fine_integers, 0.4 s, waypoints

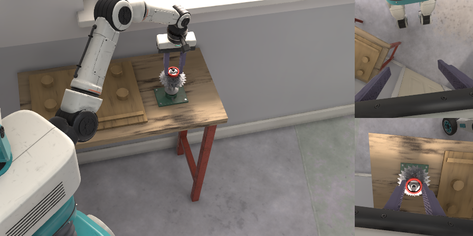R 96 -749 152, 0 0 -100, 66 75 0, 43. L 371 -37 394, 0 0 -100, 0 100 0, 128. Camera -546 210 1403, 32 -51 -80, -79 -61 7
9629,-74874,15197,11066,29351,-54,4275,37074,-3695,39439,-12,31403,0,12800

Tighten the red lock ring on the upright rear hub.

9605,-74832,15245,11020,29370,-54,5775,37086,-3763,39438,10,31407,-4,12800
